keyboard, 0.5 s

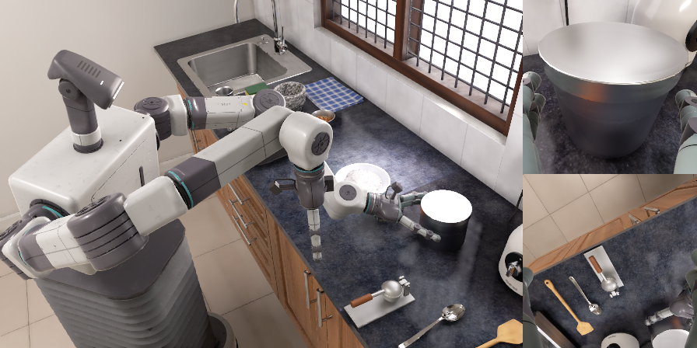R 27 733 727, 0 100 0, -2 0 100, 126, tips 0 -84 140, 12 83 142, -12 83 142. L 348 925 918, 95 26 -16, -17 0 -99, 126, tips 0 75 146, 12 -74 147, -12 -74 147. Camera 995, -7 62 78, 99 12 0

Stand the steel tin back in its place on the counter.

R> x1 L> a62 r41 w11
